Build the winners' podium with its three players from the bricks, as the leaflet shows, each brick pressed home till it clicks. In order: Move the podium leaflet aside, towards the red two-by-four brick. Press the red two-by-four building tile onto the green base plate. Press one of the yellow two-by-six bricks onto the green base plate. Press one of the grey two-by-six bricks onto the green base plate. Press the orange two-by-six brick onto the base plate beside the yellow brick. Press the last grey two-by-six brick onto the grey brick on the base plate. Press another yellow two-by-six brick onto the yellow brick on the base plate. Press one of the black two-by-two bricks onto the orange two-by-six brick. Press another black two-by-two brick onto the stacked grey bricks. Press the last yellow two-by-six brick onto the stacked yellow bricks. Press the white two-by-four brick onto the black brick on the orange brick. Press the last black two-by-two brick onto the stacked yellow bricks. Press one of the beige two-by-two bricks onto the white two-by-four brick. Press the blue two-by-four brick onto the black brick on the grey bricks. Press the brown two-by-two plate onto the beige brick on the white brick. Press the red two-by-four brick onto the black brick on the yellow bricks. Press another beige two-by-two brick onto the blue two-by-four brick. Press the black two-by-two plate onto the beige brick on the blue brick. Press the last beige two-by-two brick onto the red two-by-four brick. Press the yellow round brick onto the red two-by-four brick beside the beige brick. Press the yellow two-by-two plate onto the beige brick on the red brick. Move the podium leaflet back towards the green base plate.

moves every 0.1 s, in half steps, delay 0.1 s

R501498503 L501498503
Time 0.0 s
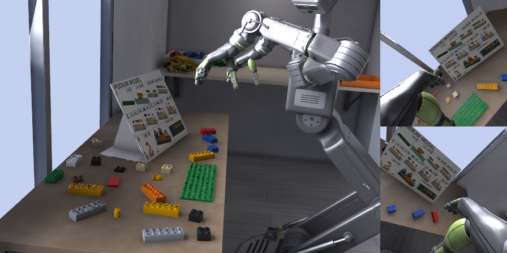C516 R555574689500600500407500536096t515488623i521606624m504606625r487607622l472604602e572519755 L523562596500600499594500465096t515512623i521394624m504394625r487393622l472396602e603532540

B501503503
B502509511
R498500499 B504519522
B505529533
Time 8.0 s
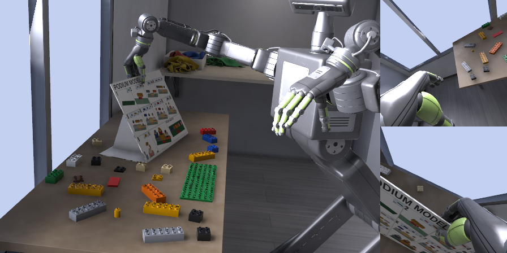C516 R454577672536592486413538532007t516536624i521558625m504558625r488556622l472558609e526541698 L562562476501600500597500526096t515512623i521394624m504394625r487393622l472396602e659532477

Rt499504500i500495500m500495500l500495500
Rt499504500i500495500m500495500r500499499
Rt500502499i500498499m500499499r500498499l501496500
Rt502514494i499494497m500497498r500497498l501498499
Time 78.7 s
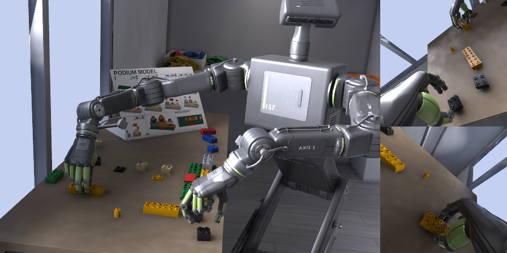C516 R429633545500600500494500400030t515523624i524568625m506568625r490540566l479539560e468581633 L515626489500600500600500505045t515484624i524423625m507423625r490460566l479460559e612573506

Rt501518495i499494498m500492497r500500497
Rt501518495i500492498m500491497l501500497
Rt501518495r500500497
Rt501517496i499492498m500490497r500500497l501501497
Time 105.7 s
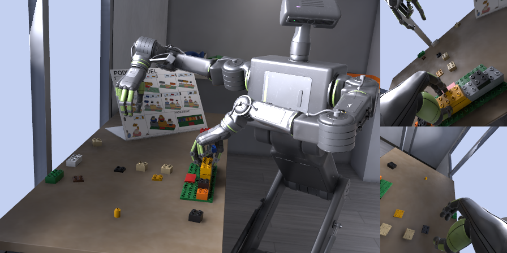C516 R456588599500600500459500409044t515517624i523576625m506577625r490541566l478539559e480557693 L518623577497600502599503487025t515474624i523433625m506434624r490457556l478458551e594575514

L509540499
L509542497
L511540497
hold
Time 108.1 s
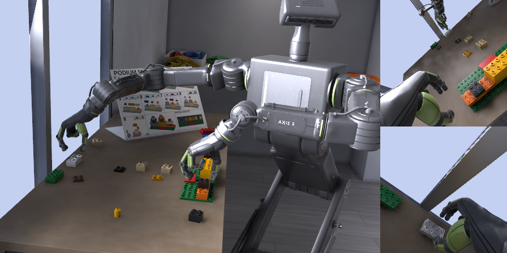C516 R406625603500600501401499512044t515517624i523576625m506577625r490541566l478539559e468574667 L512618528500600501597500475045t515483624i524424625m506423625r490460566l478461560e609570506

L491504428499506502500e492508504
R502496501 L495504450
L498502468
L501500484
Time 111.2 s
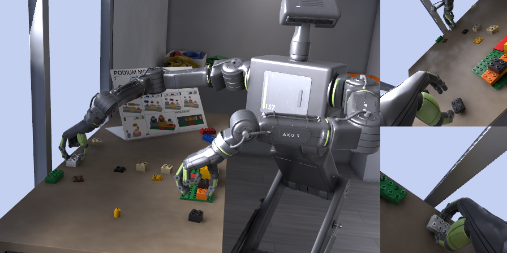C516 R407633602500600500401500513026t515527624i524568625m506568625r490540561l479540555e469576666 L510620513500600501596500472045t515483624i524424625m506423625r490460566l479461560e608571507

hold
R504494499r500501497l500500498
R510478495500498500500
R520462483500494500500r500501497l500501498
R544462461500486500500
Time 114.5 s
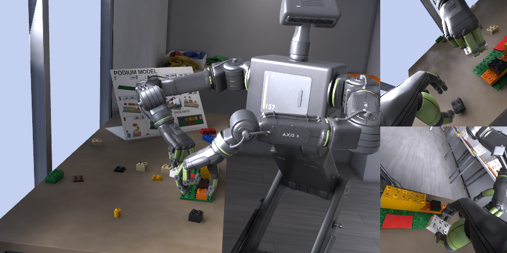C516 R501618556500600500588500452026t515527624i524568625m506568625r490542556l478542551e467580635 L510620513500600501596500472045t515483624i524424625m506423625r490460566l479461560e608571507

R564482485500448500500
R550498489500460500500
R535512494500472500500
R520516498501486498500
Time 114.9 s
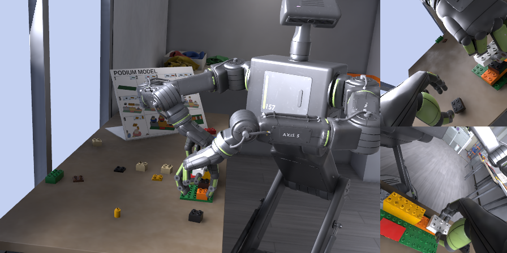C516 R513616553500600500599500485026t515527624i524568625m506568625r490542556l478542551e470581623 L510620513500600501596500472045t515483624i524424625m506423625r490460566l479461560e608571507

R508512501
R502506501500500500500
R502502501
hold
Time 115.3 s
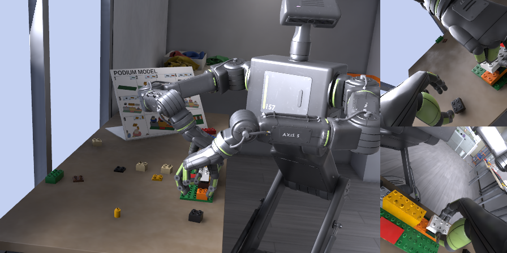C516 R514619552500600500599500489026t515527624i524568625m506568625r490542556l478542551e471582622 L510620513500600501596500472045t515483624i524424625m506423625r490460566l479461560e608571507

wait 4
R501498503
hold
hold
hold
R501502503502500501500
R503506503502502501500
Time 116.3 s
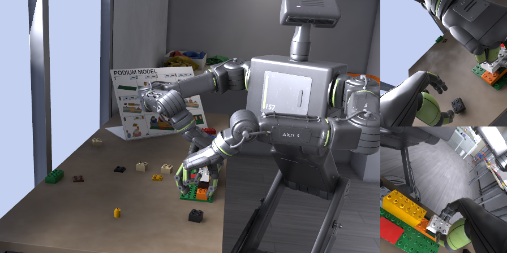C516 R514619553500600500599500489026t515527624i524568625m506568625r490542556l478542551e471582622 L510620513500600501596500472045t515483624i524424625m506423625r490460566l479461560e608571507

R503508503
R501508503
R501506503
R502504501
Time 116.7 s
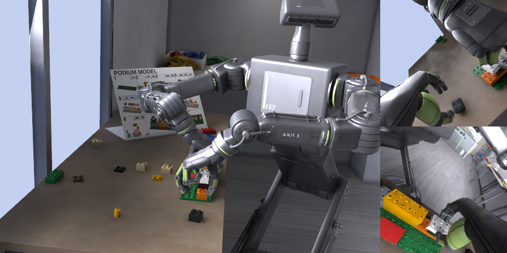C516 R514621553500600501599500488026t515527624i524568625m506568625r490542556l478542551e471583622 L510620513500600501596500472045t515483624i524424625m506423625r490460566l479461560e608571507

R502502501
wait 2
R502500501
R504498501
hold
R504500501
hold
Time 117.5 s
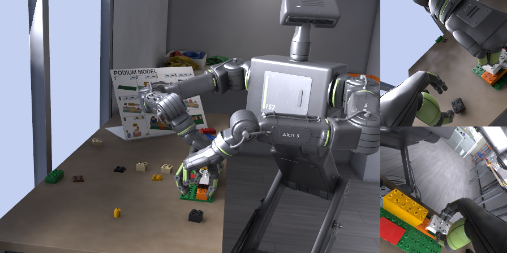C516 R514621553500600501599500488026t516527624i524568625m507568625r490542556l478542551e471583622 L510620513500600501596500472045t515483624i524424625m506423625r490460566l479461560e608571507

R504502501
hold
hold
R502504501t503521494i499489497r499501500
R502510501t503524493m499490497
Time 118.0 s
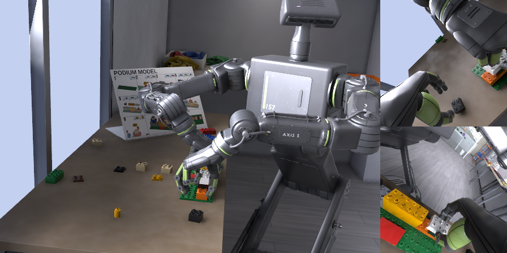C516 R515622553500600501599500488026t516527624i524568625m507568625r490542556l478542551e471584622 L510620513500600501596500472045t515483624i524424625m506423625r490460566l479461560e608571507

R502518501t503524492i499488496
R501526503
R501522503
Rt501524492i498489497m500489496
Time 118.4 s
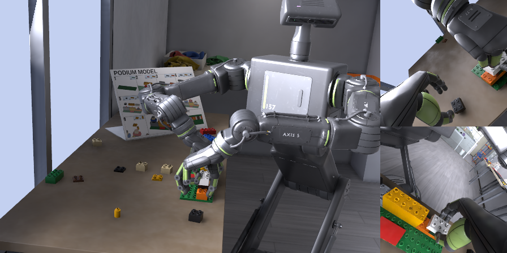C516 R515623553500600500599500488026t516527624i524568625m506568624r490543556l478542551e471584623 L510620513500600501596500472045t515483624i524424625m506423625r490460566l479461560e608571507

hold
hold
R501510503t501522493m499490497 L502516501498502499500t500497500m500501500
R501502503t501516496i499492499m499493498 L503534499t500492499i500503500m500504499r500500498l500500498
R502500501t500506499i500497500m500497500 L503550499t500497500i500501500m500502500r499500500l501500500
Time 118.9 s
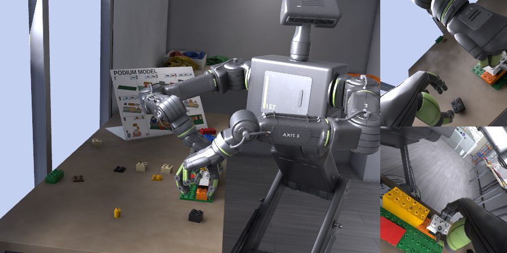C516 R515623553500600500599500488026t516527624i524568625m506568624r490543556l478542551e471584623 L510622513500600500596500471043t515482624i524424625m506423625r490460566l479461560e607573508

R502498501t500499500i500501500m501501500 L504554501t500493499i500504500m500504499r500500498l500500499
Rt500497500i500503500m501503500 L504548501t500503501i500499501m500499501r500500501l500500501
R499494502500502500500t500496500i500505500m500505500 L504536501
R496474505500504500500m500504500 L502520501t500505501
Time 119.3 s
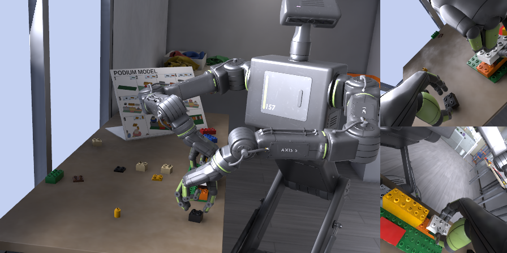C516 R515623553500600501599500488031t516524624i524570625m507570625r490543556l478542551e471584623 L511633513500600500596500471037t515478624i524426625m506426625r490460565l478461559e607579509

R489456513500508500500t500495500i500504500m500504500r500499502l500499501e487472515 L502510501t500496500i500506500m500505500
R468456536500526500500t500495500i500503500m500503500r500498503l500499504e478472556 L502504501e498498499
R443468560500546500500m500503500r501497505l500499503e475480605 L503502503t500494500i500507500m500506500
R428486574500556500500i500502500r500499506l501499505e481480632 Lt500495500i500506500m500505500
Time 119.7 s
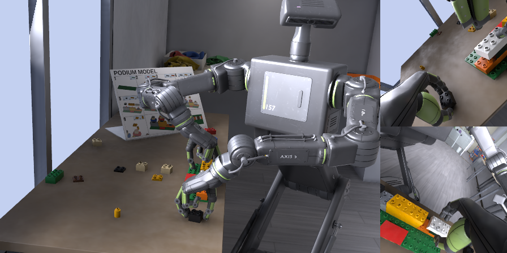C516 R509615558500600501597500474041t515519624i524575625m507575625r490541559l478541553e467579635 L511636512500600500596500471032t515477624i524430626m506430625r490460566l478461560e607579509

R424498579500558500500 L501498503t500499500i500507500m500505500
R424504579500558500500r500500504l500500503 L502498501500502500500i500502499m500501499
R425506577502558501500r500500502l500500502 L503498499t501490497i499504498m500503498r500500499l501500499
R425506577502558501500r500500502 Lt502481495i499506497m500506497r500500497l501500497
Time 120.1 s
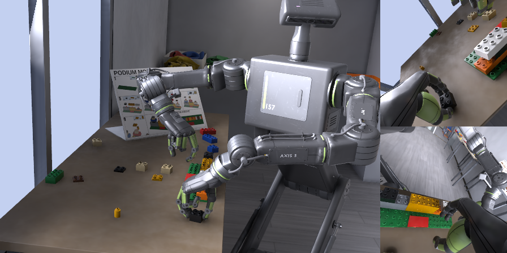C516 R493615575501600500577499436044t515517624i524576625m507576625r490540564l478540558e468573665 L511636513500600500595500470029t515477625i524434626m506433625r490460566l478461560e607579509

R427504577500560500500 L503494499t502478494i499510497m500509497
R427504577500560500500l501500501 L502474501r500500497l501500497
R425504577502558501500 L503448503r500500497l501500497
R425506577501558503500l501499501 L503422509
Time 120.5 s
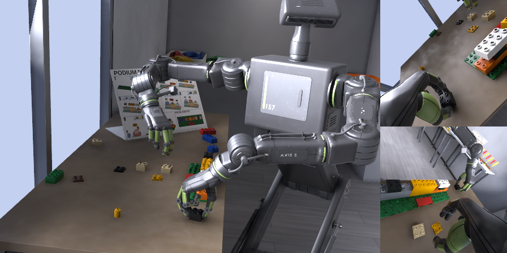C516 R476617592501600500542500409044t515517624i524576625m507576625r490541566l479540559e476562688 L511632513500600500595500470026t515474624i524433625m506432625r490460562l479461556e608577508

R425506577499560502500 L506408521500498500500r500500497l500500498
R427504577500560500500e551458558 L511418552500494500500r500500497l500500498
R424504579502558501500e546464546 L514442582500492500500e509458492
R425504577501558503500e541466536 L516470602500492500500e501468496
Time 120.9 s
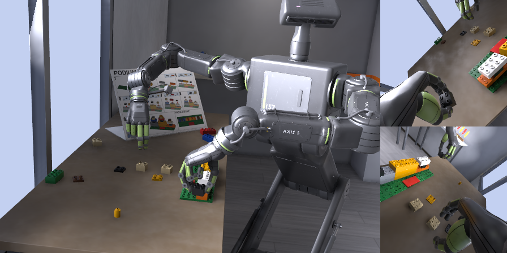C516 R460618608501600500498500400044t515517624i524577625m507576625r490541566l479539560e487552700 L512616521500600499596500473026t515474624i524433625m506433625r491460559l479461553e610568506

R424506579501558503500 L516488608501492498500r499499498l500499499e491476501
R425504577499560502500 L518498609503490499500
R425504577502560501500 L517500610502490501500
R425504577502558501500 L517498610500490500500r500498499l500499499
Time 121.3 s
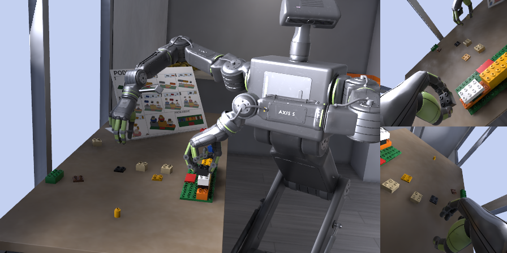C516 R443620625501600499455499410044t515517624i524577625m507576625r490541566l479539560e494545705 L515613544500600500598500480026t515474624i524433625m506433625r490459557l479460552e607564507

R423506576502558501500 L518498609501492498500
R423506576501560503500 L516500602501492498500
R426504575501558503500 L513502592500492500500
R434506569502552501500 L512506573502494501500
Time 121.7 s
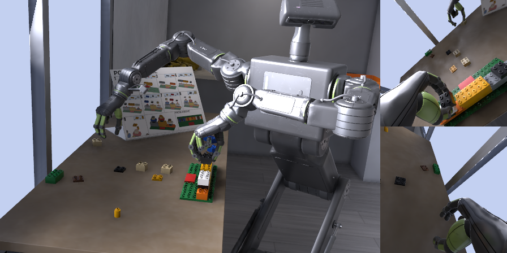C516 R426621642500600499422500438044t515517624i524577625m507576625r490541566l479539560e495541704 L517613566500600499599500486026t515474624i524433625m506433625r490458556l478459551e597564511

R444510558502546501500 L509510549502496501500
R463512538502532501500 L506510527
R479512521502518501500 L504508514501498498500
R493508508502508501500 L503504505
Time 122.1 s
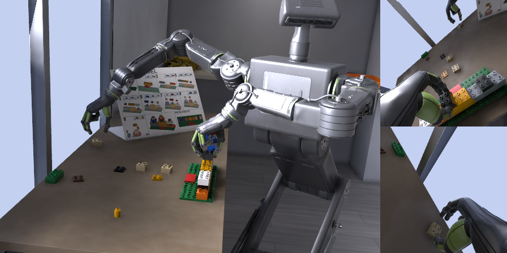C516 R416623653501600500407500463044t515517624i524577625m507576625r490541566l479539560e492542703 L519615576500600500599500489026t515474624i524433625m506433625r490458556l478459551e592565514

R499502502 L502502501
hold
hold
L501498498499500502500
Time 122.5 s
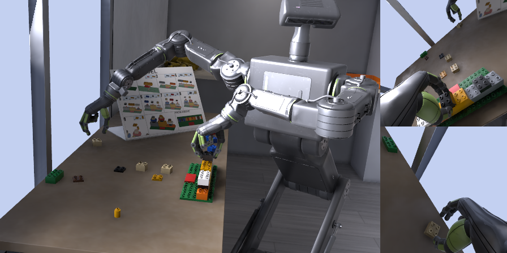C516 R415624654500600500406500465044t515517624i524577625m507576625r490541566l479539560e492542702 L519616577501600500599499489026t515474624i524433625m506433625r490458556l478459551e592566514

hold
hold
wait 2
R501498496 L503500499
hold
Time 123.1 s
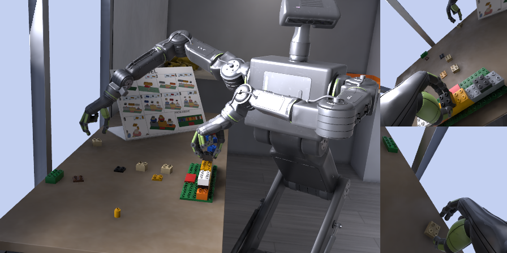C516 R415624654500600500406500465044t515517624i524577625m507576625r490541566l479539560e492542702 L519616576500600500599500489026t515474624i524433625m506433625r490458556l478459551e592566514

hold
hold
L499504496500496500500t503480495r500499499l500499500
L497508495498492499500
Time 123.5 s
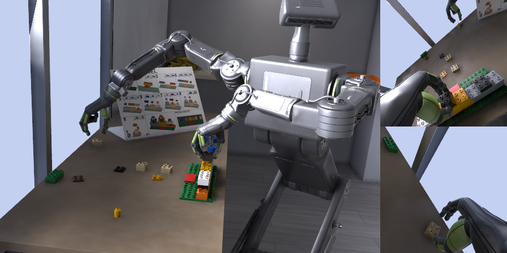C516 R415624654500600500406500465044t515517624i524577625m507576625r490541566l479539560e492542702 L519616576500600500600500490026t515474624i524433625m506433625r490458556l478459551e592566514

L499510496
L503508499
L503508499
L502506501
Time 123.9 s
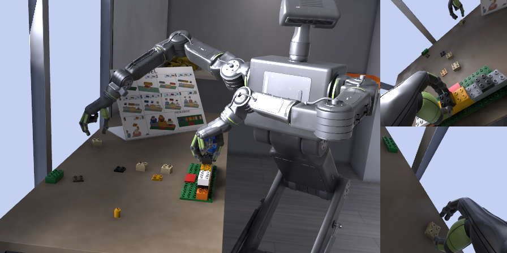C516 R415625654500600500406500465044t515517624i524577625m507576625r490541566l479539560e492542702 L518618576500600499600500493026t516474624i524433625m506433625r490457556l478458551e592567514

hold
hold
L500502500500502500500t502478493i498512497m499510497
L500500500500504500500t503475492i498513497m499511496
hold
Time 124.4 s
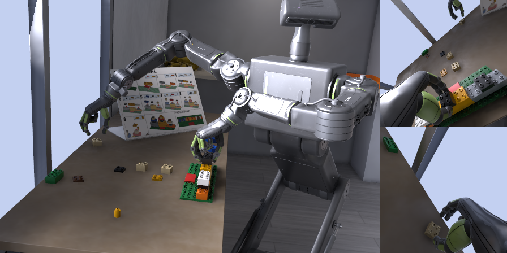C516 R415624654500600500406500465044t515517624i524577625m507576625r490541566l479539560e492542702 L518618576500600499600500492026t516474624i524433625m506433625r490457556l478458551e592567514

L503502499i498513496
L503506499
L503512499
L503520499e497506503
